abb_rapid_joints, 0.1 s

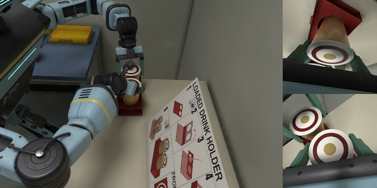R joints 116 17 -94 101 -114 39 26, 517 127 120, 28 71 -65, 93 -37 0, 90. L joints 117 60 -85 115 96 -68 -15, 498 209 113, 15 -39 -91, 93 36 0, 90. Torso joints 368. Base. Camera 609 -489 702, -6 70 -71, 99 12 4
T_ROB_R: MoveAbsJ [116.5,17.4,-93.5,101.5,-113.8,39.3,25.9], vmax, fine, tool0;
T_ROB_R: g_MoveTo 90.3;
T_ROB_L: MoveAbsJ [116.5,59.7,-85.3,114.6,95.6,-68.1,-15.3], vmax, fine, tool0;
T_ROB_L: g_MoveTo 89.6;
Set_torso [367.9];
Set_base [0.0,0.0,0.0];

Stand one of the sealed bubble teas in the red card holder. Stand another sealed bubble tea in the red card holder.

T_ROB_R: MoveAbsJ [115.8,17.5,-93.9,101.6,-114.8,39.0,26.2], vmax, fine, tool0;
T_ROB_R: g_MoveTo 84.4;
T_ROB_L: MoveAbsJ [115.8,59.6,-85.5,114.6,94.9,-67.5,-15.4], vmax, fine, tool0;
T_ROB_L: g_MoveTo 83.7;
